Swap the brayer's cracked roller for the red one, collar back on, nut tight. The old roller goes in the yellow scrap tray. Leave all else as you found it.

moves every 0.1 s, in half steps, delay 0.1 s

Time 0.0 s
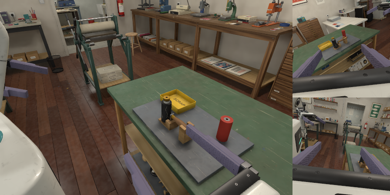C533 R504565312450507586587499550128e517631236 L408563378595529506503509400128e322615386

hold
R500496500 L500496500
R500484500e500486500 L500486500e500486500
R500470500e498470501 L500470500e502472499
R500458500e500458500 L500458500e500458500
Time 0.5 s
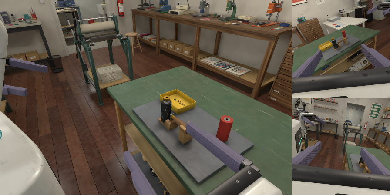C533 R504563312450507586587499550128e517629236 L408561378596529506503509400128e322613386

R500450500e506452498 L500450500e494446502
R500450500e506452498 L500450500e494448502
R500456500e502456499 L500456500e498456501
R500458500e500458500 L500458500e500458500
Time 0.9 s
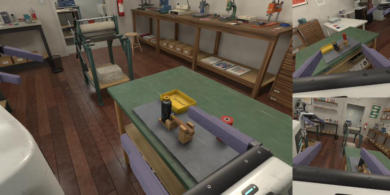C533 R504551312450507586587499550128e518617235 L408549378595529506503509400128e321600387

R500460500e498460501 L500458500e500460500
R500460500e498460501 L500458500e500460500
R500460500e498460501 L500460500e503460500
R500460500e500460500 L500460500e503462500
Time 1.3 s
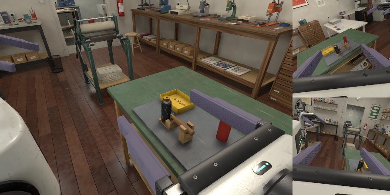C533 R504543312450507586587499550128e518610236 L408541377595529506503509400128e321593387

R500462500e498462501 L500462500e502462499
R500466500e496466501 L500466500e503468497
R500476500e491474502 L500476500e507480496
hold
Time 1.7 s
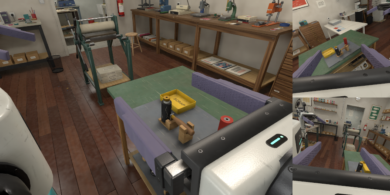C533 R504535312450507586586499550128e517602236 L408533377596529506503509400128e321585387

hold
hold
hold
hold
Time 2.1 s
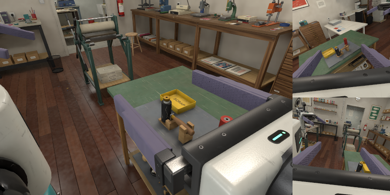C533 R504535312450507586587499550128e517600236 L408533377595529506503509400128e322584386

B502500499
B511500496
B526500492
B540500487
B549499484
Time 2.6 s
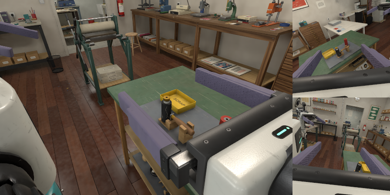C533 R506535314451507587587499549128e519600239 L411533381596529505502509400128e326584391

B549499484
B540499486
B525500491
B509500497
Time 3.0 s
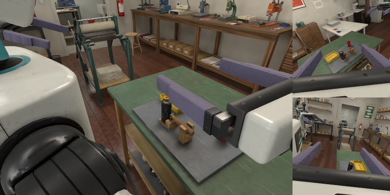C533 R521535327455507589589499545128e529600250 L429533398596529500497509400128e343584411

hold
hold
hold
hold
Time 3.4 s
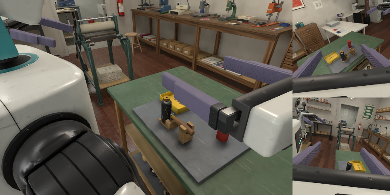C533 R521535327456507589589499545128e530600251 L430533399596529500497509400128e345584413

hold
R500518516493502498460 L504502499520506502460
R501540533485504497460 L510506502545514504460
R501562551478506495460 L515512503568522506460
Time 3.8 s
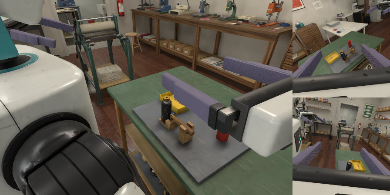C533 R522536329456509589590499544128e530600250 L430533399596530500495515401128e345584413

R502578561474508493500 L520514502583528509500
R503584566471508493460 L528518502590532511460
R504584567471510493472 L537524503591536512464
R502586568471510490500 L544532505589540516500
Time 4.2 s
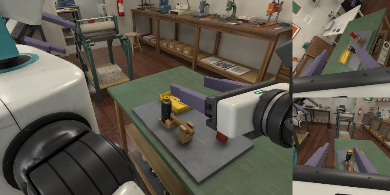C533 R522554343462530587592504539060e531596246 L436537400593537500472571435088e348580418

R501582564471510490500 L548534507585540520500
R503564550478508492500 L544530505567532517500
R504548536485506494500 L537524503547524513500
R504538530488506495500 L533520501536522512500e468436496
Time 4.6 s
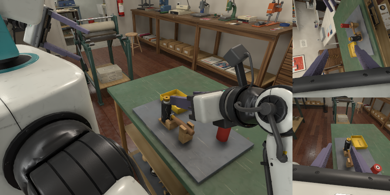C533 R522570356469548582594505533060e537587244 L446544401587550500451587492063e345568420

R503536529488506495500 L532518504533522511500e466430494
R500536528488506495500 L532520507533520511500e507454515
R503538529488506495500e523488525 L536522506529520512500e559490539
R504538530488504495500e519508541 L539524503527522514500e585504552
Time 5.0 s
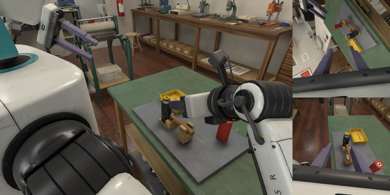C533 R522577361473556579596505529060e541581245 L451548401582557500444581519053e342559421

R503536531488504495500e517518551 L539526503528522515500
R501540533486504493500 L542528504530522517500
R503556544482506491500 L558540507533530524500e606484536
R505568553478508490500 L576552510536536530500
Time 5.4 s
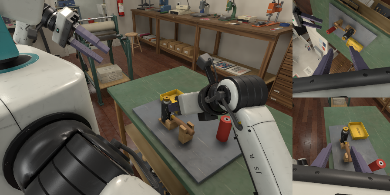C533 R523586368478564573597503526060e545583256 L460554402575566500441567545053e361559431

R503558547482506491500 L583556512533536533500
R502540530486504493500 L581554510525532533500
R500520513 L582552507521528535500
R500504503499502498500 L582554507517526533500e609474490
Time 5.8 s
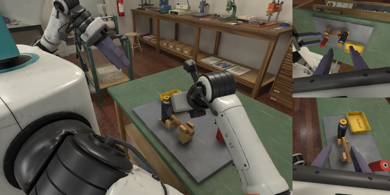C533 R524599378486576564598500521060e548587272 L480567405553585499445535575053e396554436

R500500500 L580554509513524534500e595458486
L579552510510522534500e593454474
L581552510506518532500
L580552509503516531500e602470454
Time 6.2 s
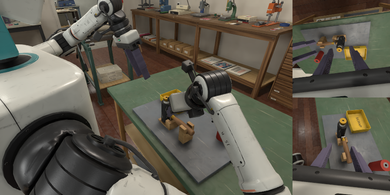C533 R524599378487576564598500521060e547587272 L495577406532595500452516586053e412547432

L577548508503514531500e600466442
L573542509502510527500
L560534507501508520500
L544526505502506514500
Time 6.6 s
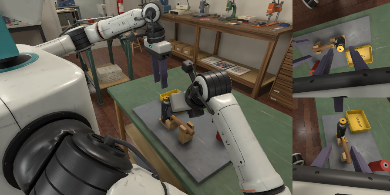C533 R524599378487576564598500521060e547587272 L511587408507600500460503591053e435541419

L524514504501502507500
hold
hold
hold
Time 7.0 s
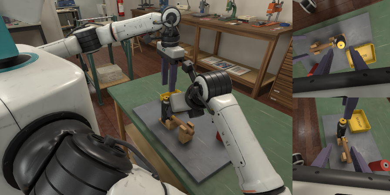C533 R524599378487575564598500521060e547587272 L517591409499600500462499593053e444540411

L497520497499516498497
L495540497500530500500
L493552498500530500500
L496554498500522500500
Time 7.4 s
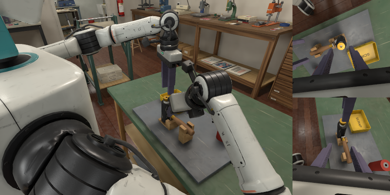C533 R524599378487575564598500521060e547587272 L516595409500600501473499596049e443542412

L499548498500512500500
L500536500
L500518500
L500506500500500500460
